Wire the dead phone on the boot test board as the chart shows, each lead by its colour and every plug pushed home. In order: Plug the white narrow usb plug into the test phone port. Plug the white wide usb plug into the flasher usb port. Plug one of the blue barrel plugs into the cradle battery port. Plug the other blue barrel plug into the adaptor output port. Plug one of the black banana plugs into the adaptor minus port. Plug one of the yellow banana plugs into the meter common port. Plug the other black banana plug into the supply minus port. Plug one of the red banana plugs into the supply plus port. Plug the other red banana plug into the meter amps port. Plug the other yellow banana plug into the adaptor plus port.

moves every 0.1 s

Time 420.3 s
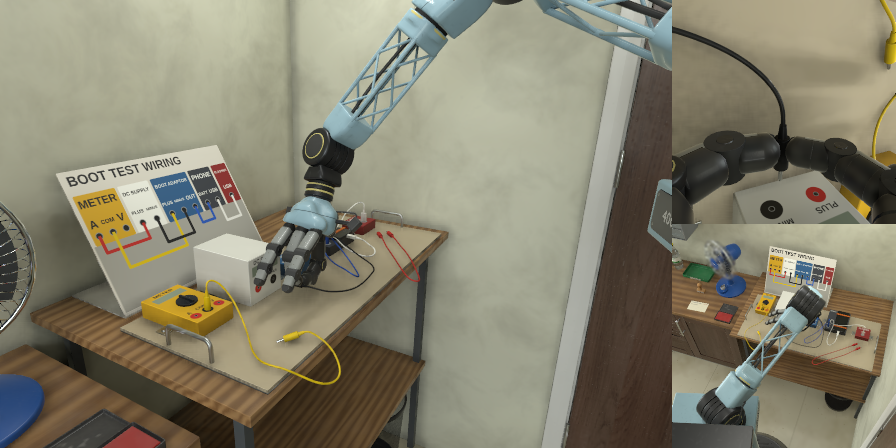C518 R480601461477588458459452422003t500485658i530596675m500511660r470597675e571453468

R487506505498508502500
R492504504
hold
R500500500500500501500
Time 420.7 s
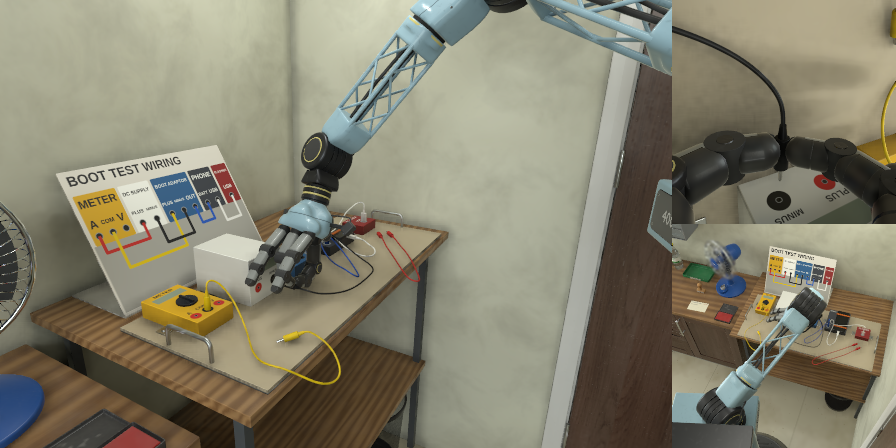C518 R477602463474587458456450425003t500485658i530596676m500511660r470595676e570457469

hold
hold
hold
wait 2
Ri500513493r500514492
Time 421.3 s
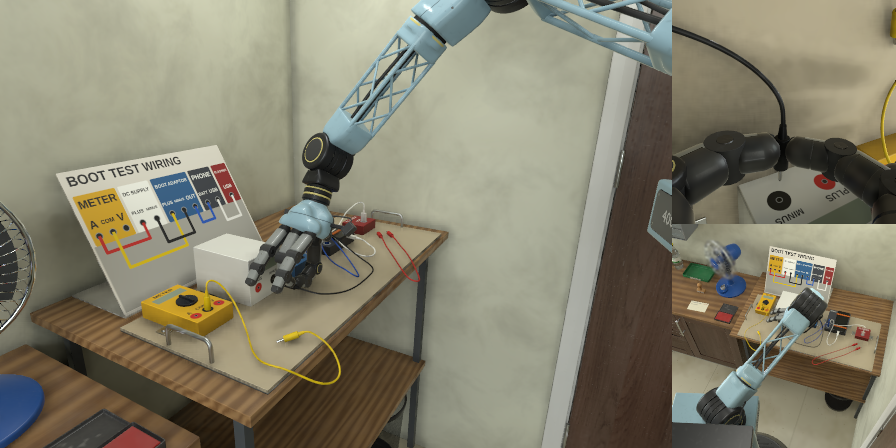C518 R477602463473587458456450425003t500485659i530596676m500511660r470595676e571457470

Ri500514492
Ri500514492r500514492
Ri500513491r500513491
Ri500513491r500513491
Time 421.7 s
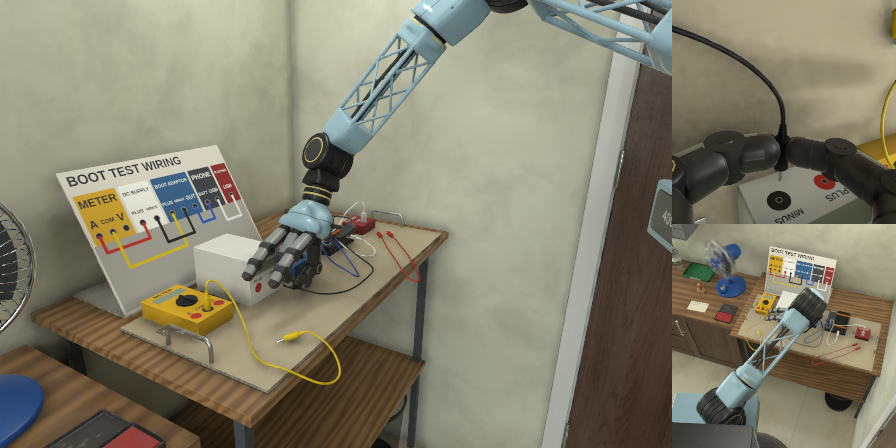C518 R477602463473587458456450425003t500485659i530612667m500511660r470611667e571457470

Ri500511491r500512490
Ri500508494r500509493
Ri500506495r500507494
hold
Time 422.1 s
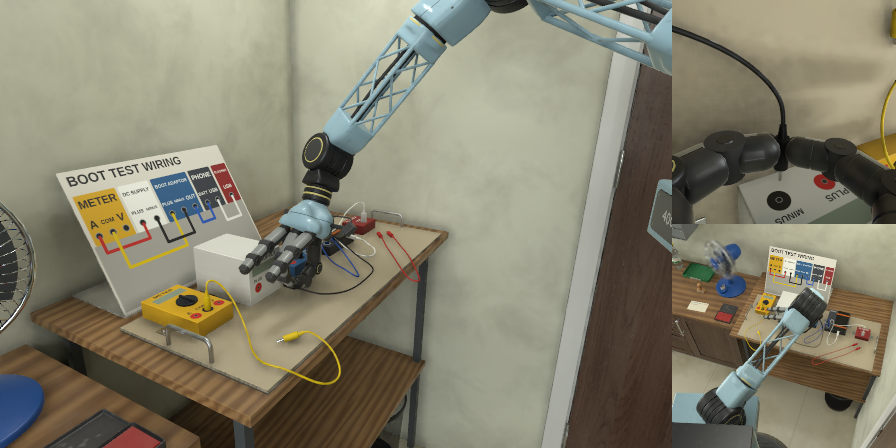C518 R477602463473587458456450425003t500485659i530624657m500511660r470625657e571457470

hold
R499499500
R498498501
R498498502
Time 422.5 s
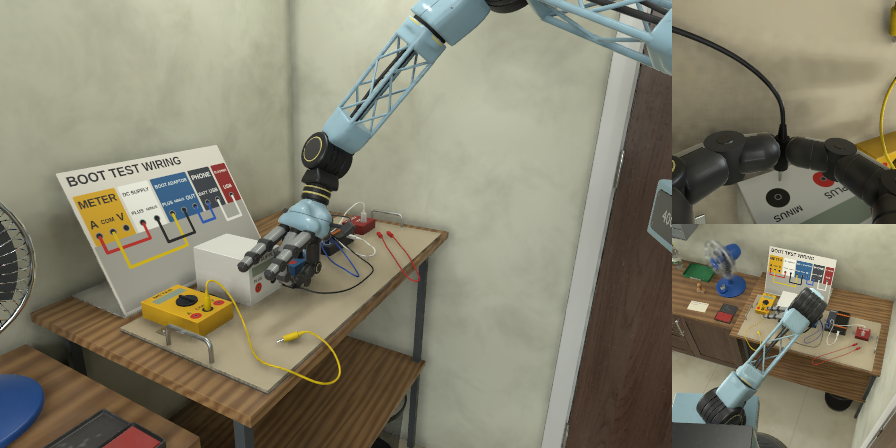C518 R477602463473587458456450425003t500485659i530626656m500511660r470626655e571457469

R498498503
R498498503499500500500
R497497503
R497498503
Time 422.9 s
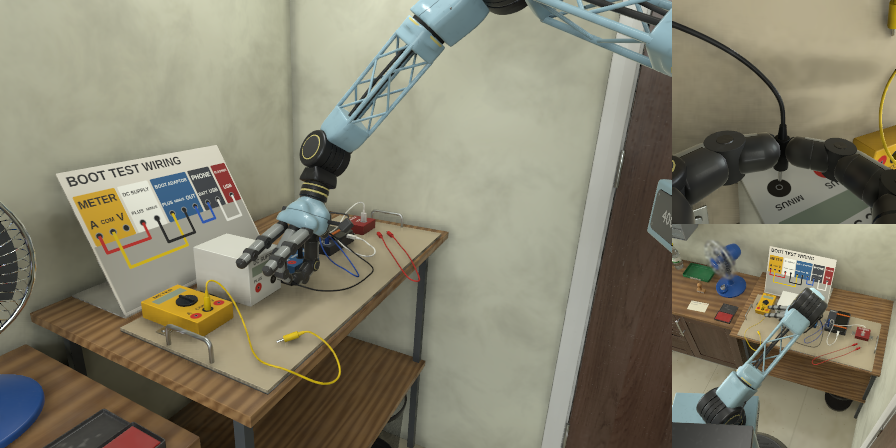C518 R476601465473586457456449426003t500485659i530626656m500511660r470626655e571457470

R497499502
R497500501
R497500502
R497500502
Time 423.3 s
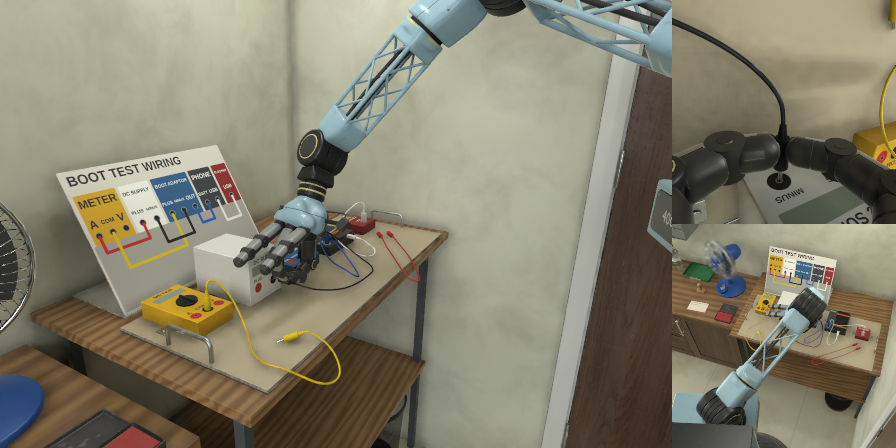C518 R474601465473586457456449426003t500485659i530626656m500511660r470626655e570458470

R497500501
R498500501
R498500502
R498499502
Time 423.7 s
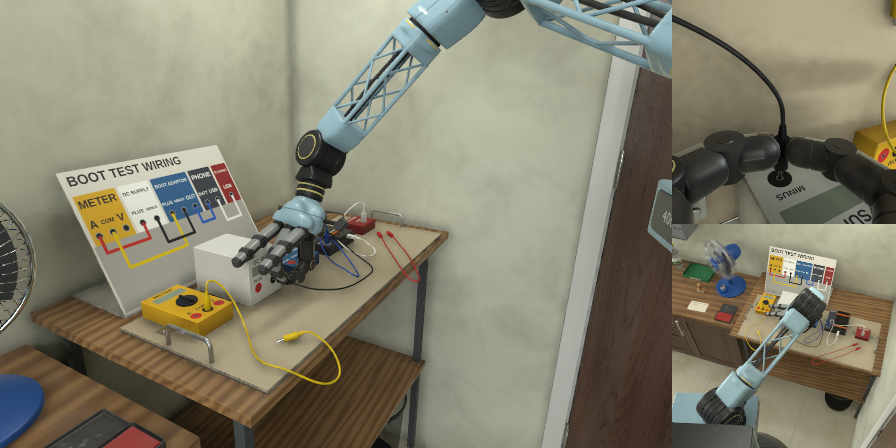C518 R473601466474586457456449426003t500485659i530626656m500511660r470626655e569459470

R498499501
hold
hold
hold
R499498502
